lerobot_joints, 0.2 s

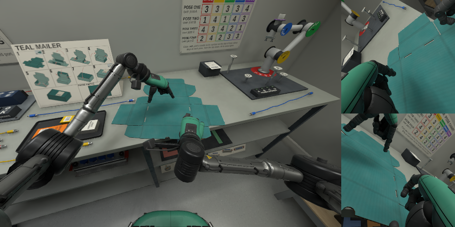R joints 54 34 -76 136 -11 -110 82, 431 -62 36, 39 -9 -92, 89 -20 40, 30, tips 16 16 107, 16 78 108, 6 44 74, -10 40 66, -22 39 60. L joints 64 20 -36 82 66 -82 -41, 600 45 73, 14 -1 -99, -24 97 -4, 72, tips 15 12 123, 15 -106 124, 6 -44 74, -10 -40 66, -21 -39 60. Torso joints 205. Base. Head 0 36. Camera 162 0 415, 70 0 -71, 0 -100 0
{"right_j1.pos": 53.7, "right_j2.pos": 33.5, "right_j3.pos": -75.8, "right_j4.pos": 135.6, "right_j5.pos": -10.9, "right_j6.pos": -110.1, "right_j7.pos": 82.2, "right_grip.pos": 31, "right_thumb_x.pos": 15.8, "right_thumb_y.pos": 15.7, "right_thumb_z.pos": 107.5, "right_index_x.pos": 16.0, "right_index_y.pos": 78.0, "right_index_z.pos": 108.0, "right_middle_x.pos": 6.3, "right_middle_y.pos": 43.6, "right_middle_z.pos": 74.4, "right_ring_x.pos": -9.9, "right_ring_y.pos": 39.9, "right_ring_z.pos": 66.0, "right_little_x.pos": -21.6, "right_little_y.pos": 38.7, "right_little_z.pos": 59.5, "left_j1.pos": 63.6, "left_j2.pos": 19.8, "left_j3.pos": -36.1, "left_j4.pos": 82.1, "left_j5.pos": 65.5, "left_j6.pos": -81.8, "left_j7.pos": -40.6, "left_grip.pos": 75, "left_thumb_x.pos": 15.1, "left_thumb_y.pos": 12.3, "left_thumb_z.pos": 123.0, "left_index_x.pos": 15.3, "left_index_y.pos": -105.6, "left_index_z.pos": 123.7, "left_middle_x.pos": 6.0, "left_middle_y.pos": -43.6, "left_middle_z.pos": 74.3, "left_ring_x.pos": -10.0, "left_ring_y.pos": -40.1, "left_ring_z.pos": 66.4, "left_little_x.pos": -21.0, "left_little_y.pos": -38.7, "left_little_z.pos": 59.7, "t1.pos": 205.5, "forward.pos": 0.0, "left.pos": 0.0, "turn_left.pos": 0.0, "pan.pos": 0.0, "tilt.pos": 35.6}

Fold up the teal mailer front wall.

{"right_j1.pos": 51.3, "right_j2.pos": 34.6, "right_j3.pos": -78.5, "right_j4.pos": 132.1, "right_j5.pos": -14.7, "right_j6.pos": -105.9, "right_j7.pos": 84.6, "right_grip.pos": 32, "right_thumb_x.pos": 15.8, "right_thumb_y.pos": 15.5, "right_thumb_z.pos": 107.5, "right_index_x.pos": 16.0, "right_index_y.pos": 78.2, "right_index_z.pos": 108.0, "right_middle_x.pos": 6.5, "right_middle_y.pos": 43.7, "right_middle_z.pos": 74.8, "right_ring_x.pos": -10.0, "right_ring_y.pos": 40.4, "right_ring_z.pos": 65.9, "right_little_x.pos": -21.3, "right_little_y.pos": 39.1, "right_little_z.pos": 59.5, "left_j1.pos": 61.6, "left_j2.pos": 19.4, "left_j3.pos": -36.8, "left_j4.pos": 80.6, "left_j5.pos": 64.6, "left_j6.pos": -79.2, "left_j7.pos": -42.5, "left_grip.pos": 75, "left_thumb_x.pos": 15.1, "left_thumb_y.pos": 12.0, "left_thumb_z.pos": 123.1, "left_index_x.pos": 15.4, "left_index_y.pos": -105.7, "left_index_z.pos": 124.1, "left_middle_x.pos": 6.0, "left_middle_y.pos": -43.3, "left_middle_z.pos": 74.7, "left_ring_x.pos": -10.1, "left_ring_y.pos": -40.3, "left_ring_z.pos": 66.3, "left_little_x.pos": -20.7, "left_little_y.pos": -38.6, "left_little_z.pos": 59.7, "t1.pos": 205.4, "forward.pos": 0.1, "left.pos": 0.1, "turn_left.pos": 0.0, "pan.pos": 0.0, "tilt.pos": 35.6}
